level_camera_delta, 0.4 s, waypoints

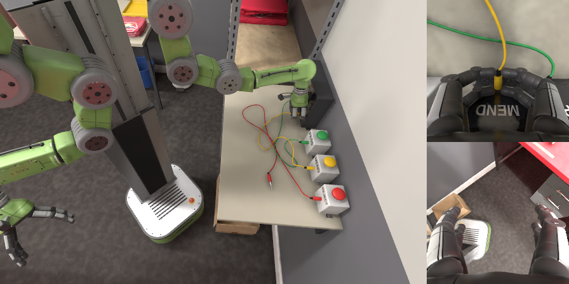R -481 687 126, 49 79 -36, -65 7 -76, 126, tips 18 -74 147, 18 74 147, -18 74 147, -18 -74 147. L 410 742 685, 20 98 -2, 9 0 100, 6, tips 19 12 129, 18 -10 129, -18 -12 130, -18 13 130. Base. Camera 776, 2 82 57, 100 -2 0

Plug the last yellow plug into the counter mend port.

R501500500 L471502502500499509511t500505502i500494502m500496501r500503501 B500500500
